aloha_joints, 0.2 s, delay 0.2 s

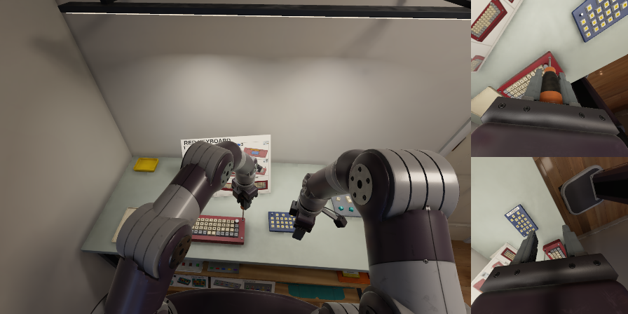R joints -1 -2 50 103 0 30 -70, 357 -183 1111, -1 0 -100, -94 33 1, 50. L joints -24 46 26 69 0 40 158, 491 0 1031, -1 0 -100, -72 -70 1, 31. Torso joints 891. Base. Head 4 45. Camera 22 4 1769, 70 4 -71, 6 -100 0
[-0.410, 0.798, 0.450, 1.210, 0.004, 0.697, 2.751, 0.32, -0.020, -0.036, 0.871, 1.796, 0.003, 0.517, -1.218, 0.54, 0.891, 0.000, 0.000, 0.000, 0.062, 0.793]

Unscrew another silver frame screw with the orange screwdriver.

[-0.413, 0.794, 0.457, 1.215, -0.007, 0.675, 2.944, 0.00, -0.020, -0.034, 0.871, 1.794, 0.003, 0.518, -1.218, 0.54, 0.891, 0.000, 0.000, 0.000, 0.062, 0.793]
